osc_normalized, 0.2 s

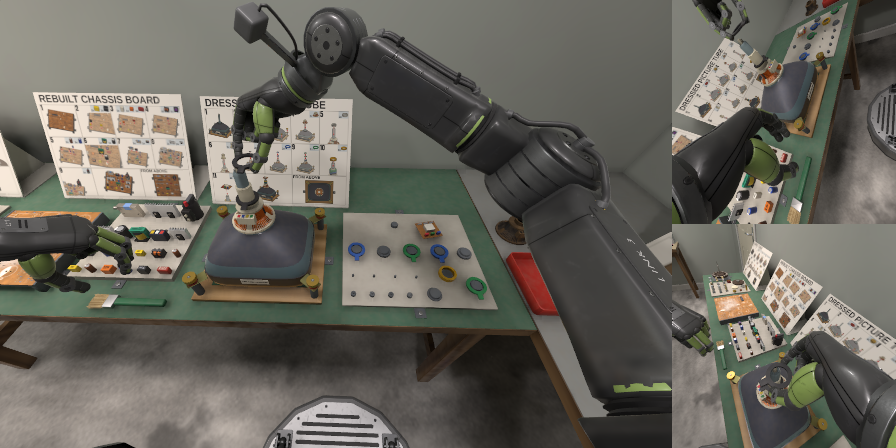R 468 168 289, -35 35 -87, 71 71 0, 25, tips 16 17 124, 15 71 125, 7 44 67, -10 42 59, -22 41 54. L 305 390 169, 1 1 -100, -70 71 0, 41, tips 15 -19 124, 24 -75 125, 7 -75 125, -10 -40 66, -22 -40 59. Base. Head 2 47. Camera 101 6 524, 68 2 -73, 3 -100 0

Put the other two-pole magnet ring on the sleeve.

[-0.001, 0.066, -0.001, 0.000, 0.000, 0.000, 0.79, -0.007, -0.024, 0.006, -0.005, 0.019, 0.006, 0.000, 0.000, 0.000, -0.006, -0.005, 0.009, 0.005, -0.005, 0.007, 0.000, 0.000, 0.000, 0.000, 0.000, 0.000, 0.15, 0.000, 0.000, 0.000, 0.000, 0.000, 0.000, 0.000, 0.000, 0.000, 0.000, 0.000, 0.000, 0.000, 0.000, 0.000, 0.000, 0.000, 0.000, 0.000, 0.000]
